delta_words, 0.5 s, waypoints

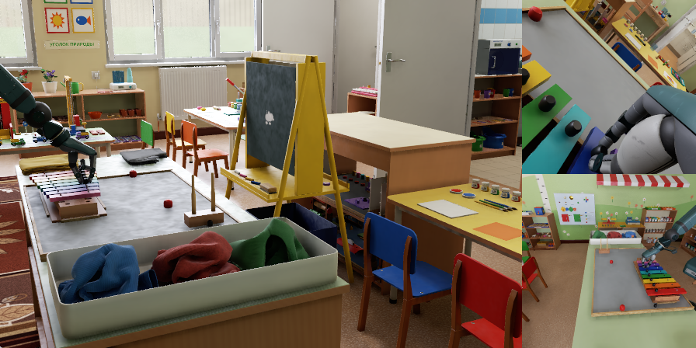R -538 445 1692, 2 100 0, 91 -2 42, 2, tips 15 35 125, 16 60 126, 7 45 63. Base. Camera 534, 0 25 97, 100 0 0

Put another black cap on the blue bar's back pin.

R left 2 down 1 away 2 tipaway 0 close 2t501510497i501491496m500500500 B500500500
